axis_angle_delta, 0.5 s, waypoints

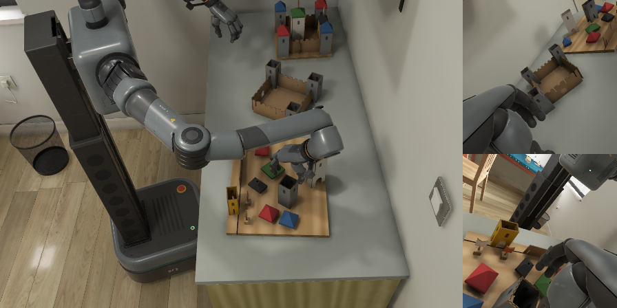R 470 -469 158, 0 0 -100, -62 78 0, 64, tips 17 6 123, 27 87 125, 6 87 125, -13 40 67. L 488 231 192, 1 0 -100, -67 74 0, 45, tips 17 -16 123, 26 -78 124, 6 -78 124, -15 -78 121. Base. Camera 155 -1202 1232, 13 63 -77, 95 -29 -8

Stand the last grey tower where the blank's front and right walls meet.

right position: 0.3 -0.1 -3.9; rotation: -0.13 -0.04 -0.99 2.7; gripper: 5.8; thumb: 0.0 0.4 0.0; index: 0.0 -0.4 0.0; middle: 0.0 -0.2 0.0; ring: 0.0 0.0 0.1
left position: 0.0 0.0 0.0; gripper: 4.6; thumb: 0.0 0.0 0.0; index: 0.0 0.0 0.0; middle: 0.0 0.0 0.0; ring: 0.0 -0.1 0.0
base: 0.0 0.0 0.0
